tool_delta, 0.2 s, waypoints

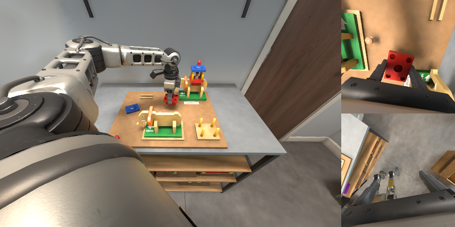R 433 159 -44, 0 100 0, 72 0 -69, 110. L 3 376 498, 0 100 1, 18 -1 98, 57. Base. Head 44 45. Camera 1319, 0 71 71, 100 0 0

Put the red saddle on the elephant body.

R500500500 L499469458501500496490 B500500500
